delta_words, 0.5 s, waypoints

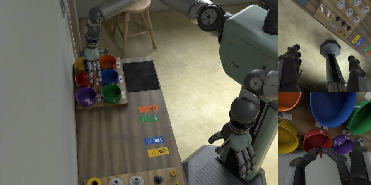R -250 1260 1266, -15 93 -32, 55 -19 -81, 0, tips 0 -21 144, 23 85 142, 0 -4 144, -23 78 145. L 292 989 623, 0 100 0, -65 0 76, 126, tips 0 76 145, 23 -74 147, 0 -74 147, -23 -74 147. Base. Camera 2172, 0 74 67, 100 0 0

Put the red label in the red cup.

R left 13 down 45 near 4 cw 1t500507498i500504497m500492496r500500500 L tipaway 0 B500500500
